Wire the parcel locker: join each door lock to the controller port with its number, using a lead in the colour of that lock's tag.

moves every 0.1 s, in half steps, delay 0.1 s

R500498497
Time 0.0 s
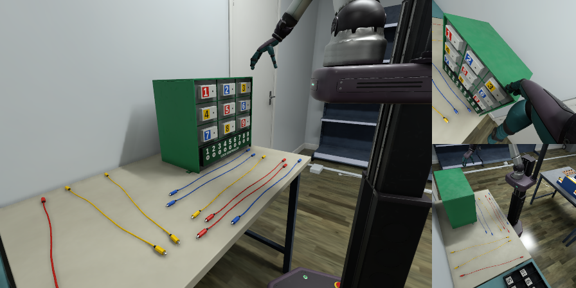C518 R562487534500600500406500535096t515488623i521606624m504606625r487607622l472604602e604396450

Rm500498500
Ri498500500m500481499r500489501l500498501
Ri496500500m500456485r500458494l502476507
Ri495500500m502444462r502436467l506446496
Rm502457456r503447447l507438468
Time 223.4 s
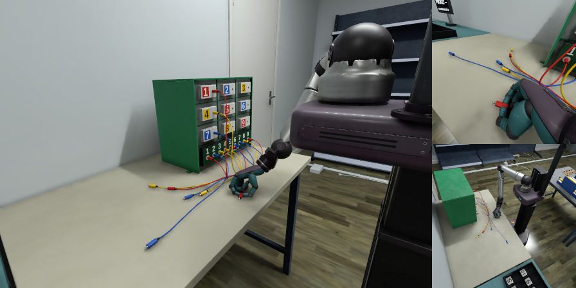C518 R519605415477586454408496539000t519535605i519557607m506543569r490540561l480539555e606495455

hold
Rm500500497r500501498l500501498
R500498500
R500486500
R500472500m500501498r500501499l500501499
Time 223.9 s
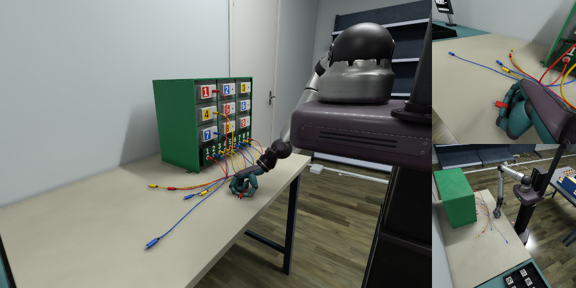C518 R519605415477586454408496539000t519535605i519557607m506544565r490540558l479540553e606494455

R500458497t500506497i501493496
R500442497t500503499i501495498r500501499l500501499
R500422500500504500500i501496498r499501499l500501499
R500406507500516500500
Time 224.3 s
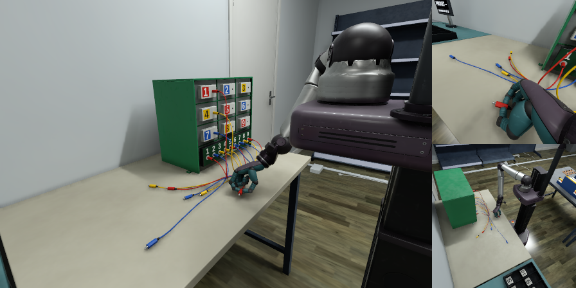C518 R519599415477586454408496539001t518535606i518557608m506544563r490541557l478541552e606489455

R502398518500536500500r499501500
R502400531500556500500r500501500
R503408537500570500500
R504414542500576500500t501505498i501494497
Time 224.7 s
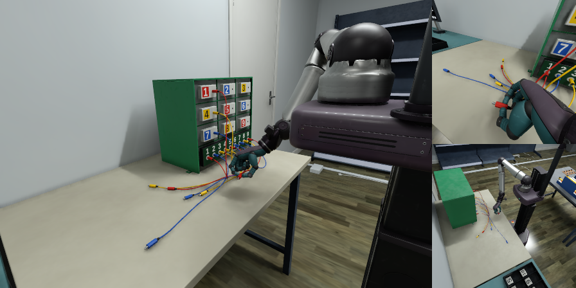C518 R519584418470586458415496553002t518534606i519557608m506544563r490542557l478541551e603471455

R504418542500578500500t501506497i501493496
R506420546501578498500r500501499
R508422547501578498500t500508496i501492495
R515426558500578497500t501508496i502491495e472438477
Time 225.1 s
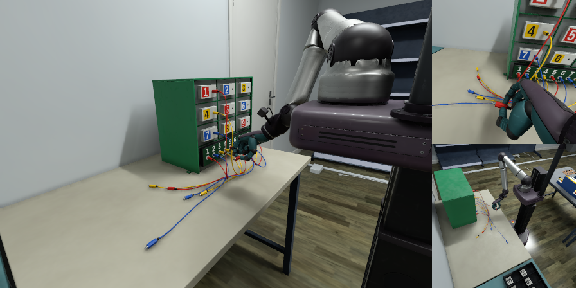C518 R518570426455585474445496583001t518534606i518557608m506544563r490543556l478541551e597457452

R527432572500578500500m500501500e487438473
R547442596500576500500t501509496i502490495e507436463
R565456618500572500500e526434457
R581470635500566500500e541440453
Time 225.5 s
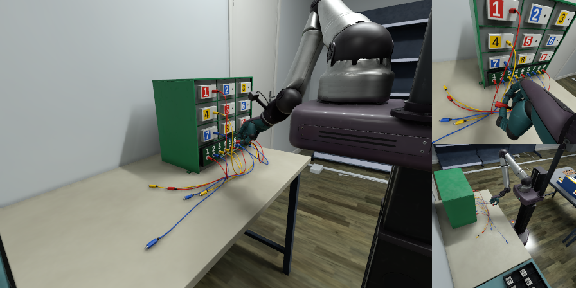C518 R522559438449586495485496599002t519534606i519556608m506545563r490543556l478541551e594447448

R589482643500558500500t500507497i501493497e548452453
R596490648500550500500t500504498i500496498e548464458
R597496649500546500500e542474466
R598498647501544498500i501495497e530482475
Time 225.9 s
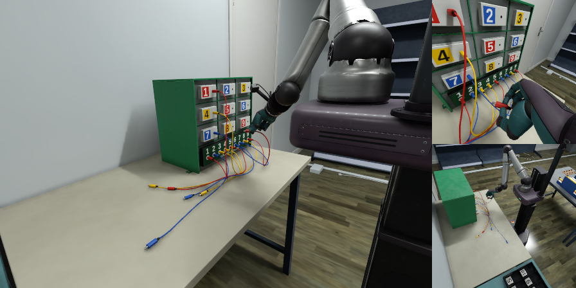C518 R535555461450586513519497598002t518534606i518557608m506545563r490543556l478541551e601438440

R598498647501542498500t500505498i501494497
R597498649501542498500
R596498648500542500500i501494496
R589504650500542500500t501507497i502493496e491512516
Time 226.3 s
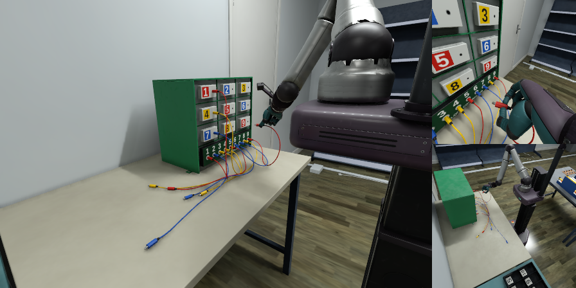C518 R551555486455586524542497591002t518534606i518557608m506545563r490543556l478541551e605436437

R578510652500540500500t501508496i502492495e482526529
R552520646501534498500t501509496i502491495
R519528634501526498500t501510495i501490494
R486532615501516498500
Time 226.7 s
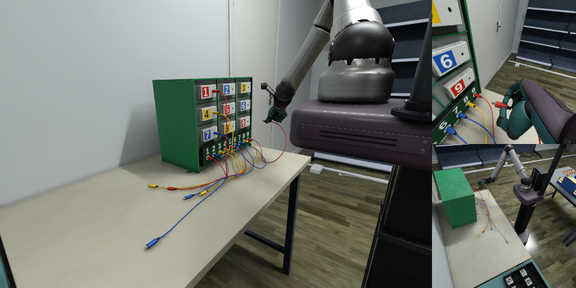C518 R565556511461586533561497579002t518534606i519557608m506545563r490543556l478541551e603439440

R458528596503510500500
R445522576i502491495
R440514563
R445508549t501508497i502492496
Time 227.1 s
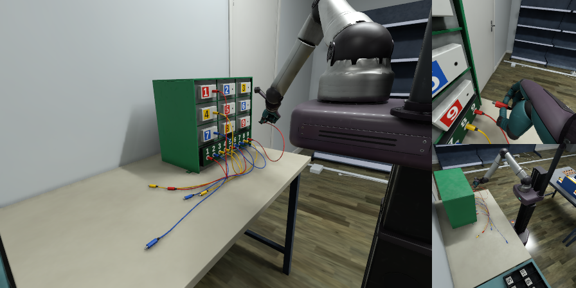C518 R561561529464586536567497574001t518535606i518556608m506545563r490543556l478541551e594447448

R454504536t501505498i501494497e461524516
R468502524500500500500t501504498i500495497e475518511
R482500512e488510506
Ri501495498
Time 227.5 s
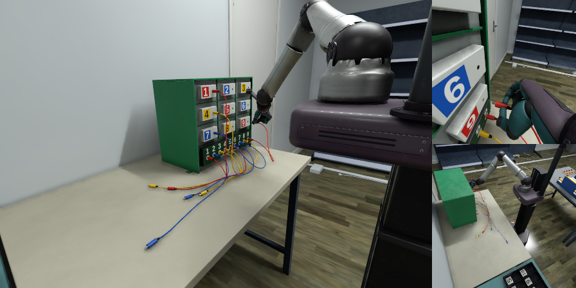C518 R553563536464586537567496574002t519534606i519557608m506545563r490543556l478541551e586451451

Rr500500501
hold
hold
hold
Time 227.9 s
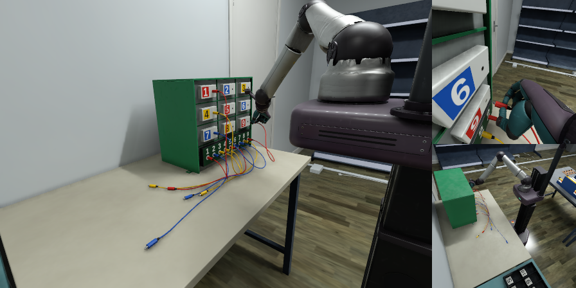C518 R552563537464586537567496574002t519534606i519557609m506545563r490543557l478541551e586452452

hold
R501498496
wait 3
R493496503
R485496507
R480496510
R483498510
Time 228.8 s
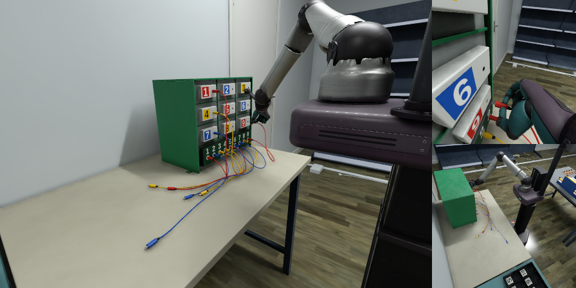C518 R552563537464586537567496574002t519534606i519557609m506545563r490543557l478541551e585452452

R490498507
R493498507
R494498505
R494498505
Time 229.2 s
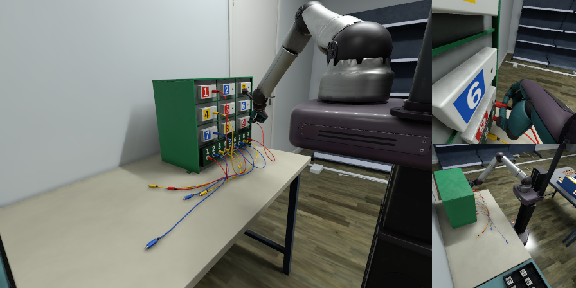C518 R549563539464586537567496574002t519534606i519557609m506545563r490543557l478541551e583453452

R492496504t501505498i501494496
Rt501506498i501493496r500500499
Rt501507497i501492495
Rt501508497
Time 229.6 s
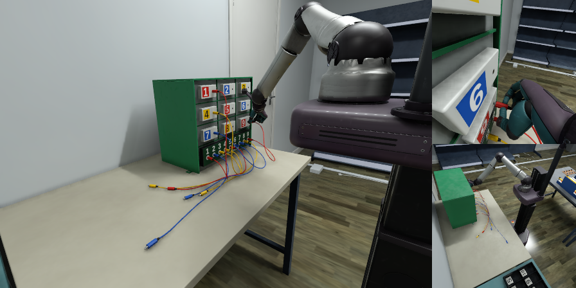C518 R549563540464586537567497574002t518534606i519557608m506545563r490543557l478541551e582453453

Rt502509496i502491495
hold
Rt503515492i503485491m500499501
Rt503522487i504480485
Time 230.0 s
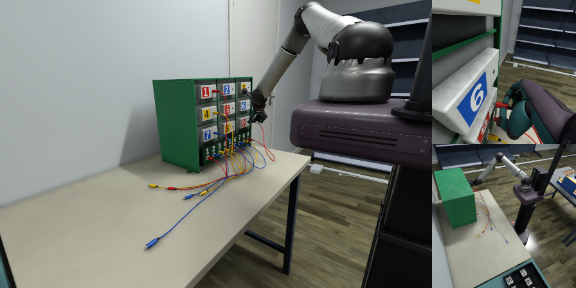C518 R549563540464586537567497574002t518534606i519557608m506545563r490543556l478541551e582453453

R493496503i504479485
R489496505m500500499
R485496507
R479496509t504522486
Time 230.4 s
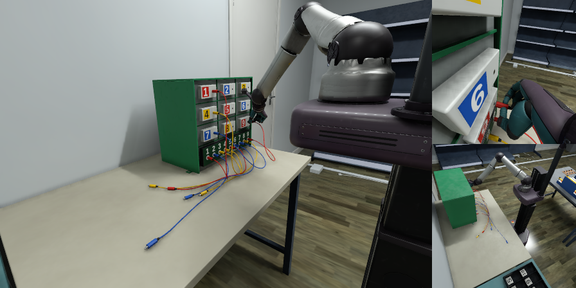C518 R549563540464586537567496574001t518535606i518557608m506544564r490543556l478541551e582453453

R477496511
R473496513
R473496513
hold
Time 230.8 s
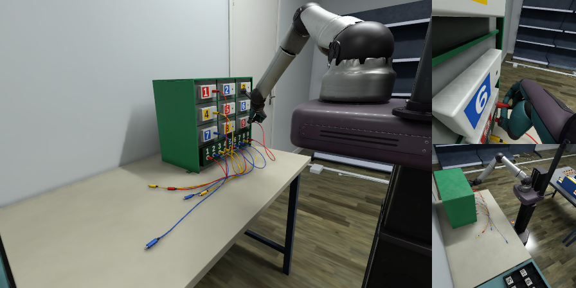C518 R547563541464586537568497574000t516535606i518557608m506545563r490543556l478541551e581454453

hold
hold
R488496503
R494496498
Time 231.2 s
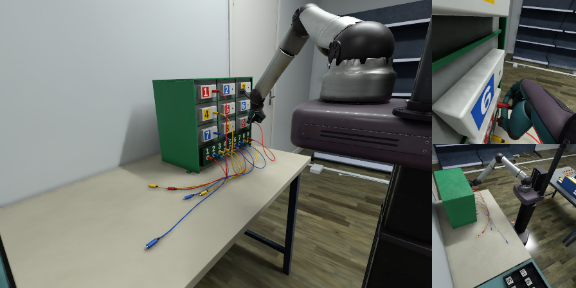C518 R547563542464586537568497573000t516536605i518557608m506545563r490543556l478541551e580454453

R501496496
R505498494
hold
hold
